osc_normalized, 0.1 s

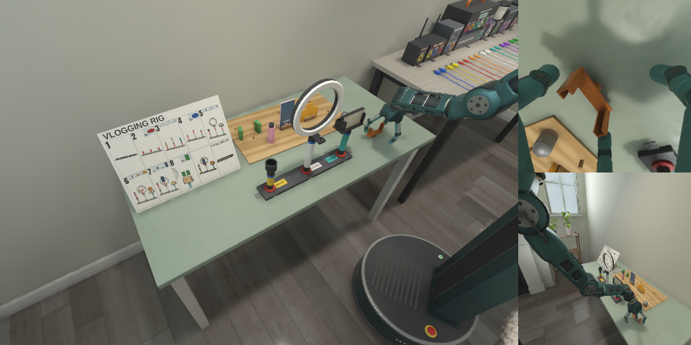R 426 -288 51, 12 -8 -99, 5 100 -8, 109, tips 0 -63 152, 54 31 153, -55 32 152. Base. Camera 440 785 846, 32 -57 -76, -87 -48 0

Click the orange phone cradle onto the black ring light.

[0.000, 0.000, 0.000, 0.000, 0.000, 0.000, -0.22, 0.000, 0.025, 0.000, -0.026, -0.016, 0.000, 0.026, -0.013, 0.000, 0.000, 0.000, 0.000]
